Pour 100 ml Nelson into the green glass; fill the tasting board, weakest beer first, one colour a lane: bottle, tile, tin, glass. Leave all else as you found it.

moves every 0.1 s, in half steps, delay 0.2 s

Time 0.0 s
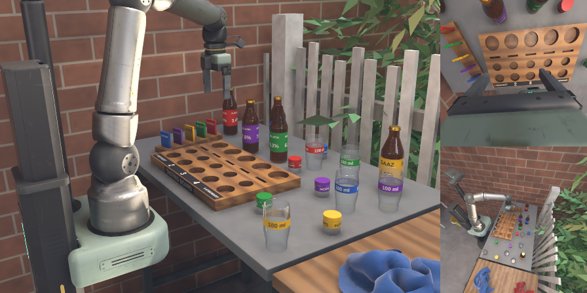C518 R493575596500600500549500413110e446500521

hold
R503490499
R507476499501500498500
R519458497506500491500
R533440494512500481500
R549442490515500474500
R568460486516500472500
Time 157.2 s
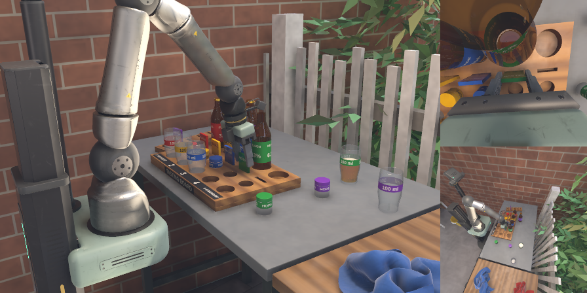C518 R512619560518598510550500413058e451499514

hold
hold
R500496500
R500480500
R500464500
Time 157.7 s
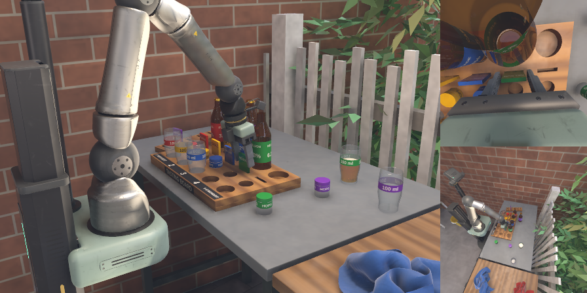C518 R512619560518598510550500413058e451499514

R501458498
R504458491
R508468462499500502500
R515478431498500506500
R520492407494500509500
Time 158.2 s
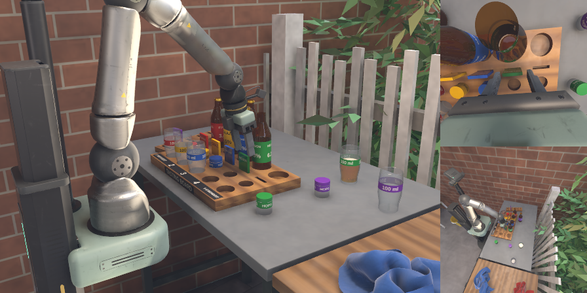C518 R513609558518598510550500413058e445498510

R522502397493500512500
R521510392493500512500
R519516392493500512500
R513516391490502513500
R511514392491502512500
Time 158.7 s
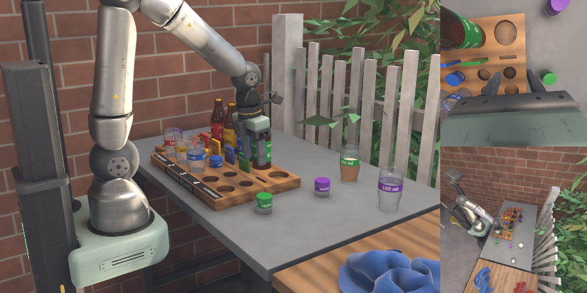C518 R518609532508600505550500413058e443497505

R508512409494500509500
R507514428496500505500
R506516457
R503514482
R501510496
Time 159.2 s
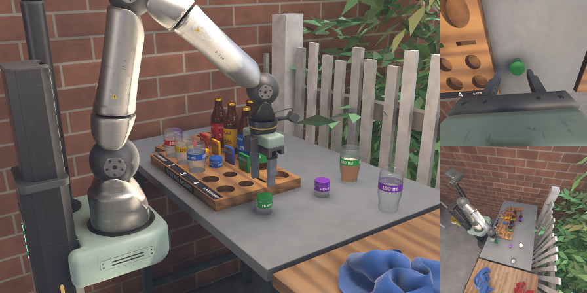C518 R520612509500600500549500413058e449498503

hold
hold
hold
hold
R499514502
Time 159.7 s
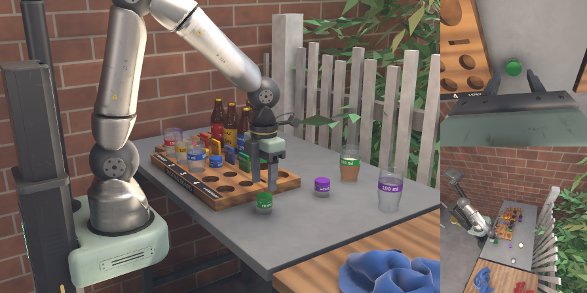C518 R521615506500600500549500413058e451498503

R499528502
R499538502
R498538499502500501500
R500532500
R500524500
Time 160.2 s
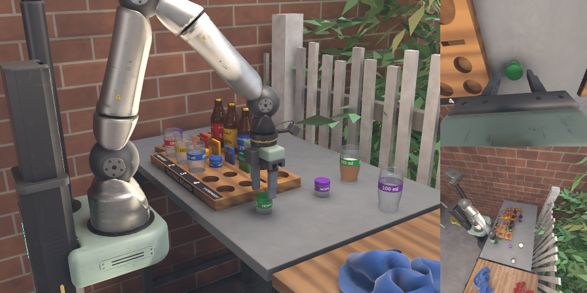C518 R520621507500600500549500413058e455499504

R500514500
hold
hold
R500500500500500500478
hold
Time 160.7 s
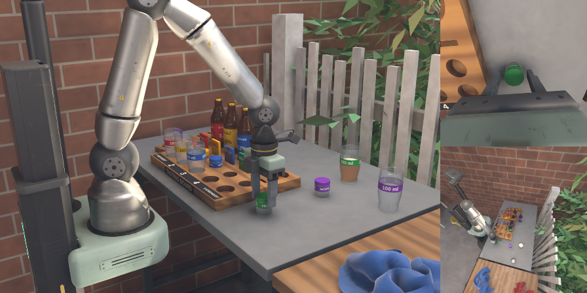C518 R521625506500600500549500413058e459500505

hold
hold
hold
R500500500500500500495
hold
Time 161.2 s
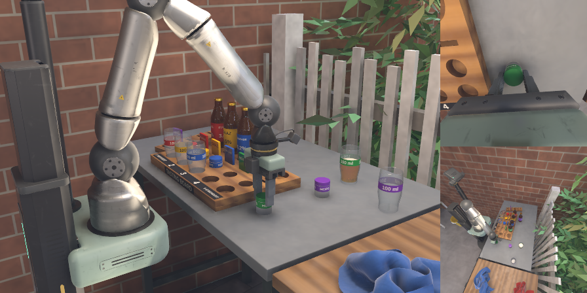C518 R521625506500600500549500413040e459500505

hold
R499488502
R497474507
R489460523
R481450542
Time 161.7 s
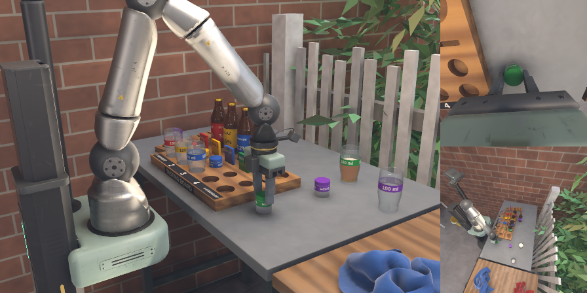C518 R520624507500600500549501413040e458500505

R474448561
R470456574
R465472583
R462488586
R461500588
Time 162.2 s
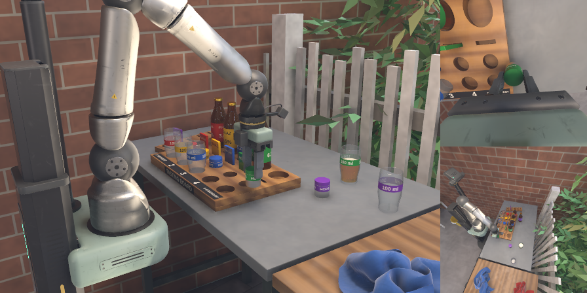C518 R515612520500600500549500413040e446497504

R463506588
R463506587
R466506579
R473510562
R482512545
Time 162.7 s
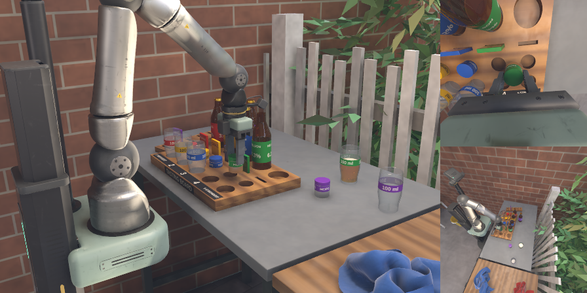C518 R504612546500600500549500413040e443497507

R491516522
R497520507
hold
hold
R501500498
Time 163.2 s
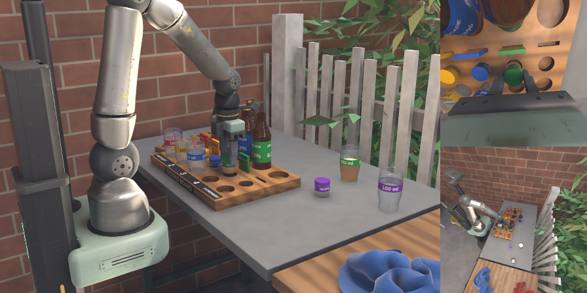C518 R500616554500600500549500413040e446498511

hold
hold
hold
R500502500
R503506499497500501500
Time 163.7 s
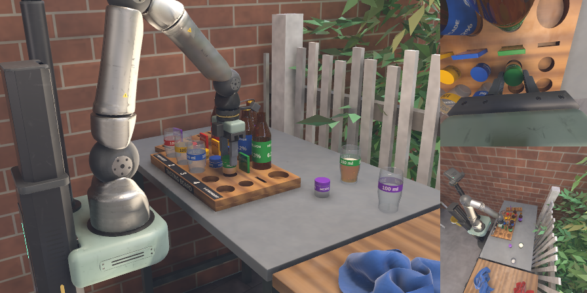C518 R500616554500600500549500413040e447498511

R503510499
R503510499
R500510500
R500510500
R500510500
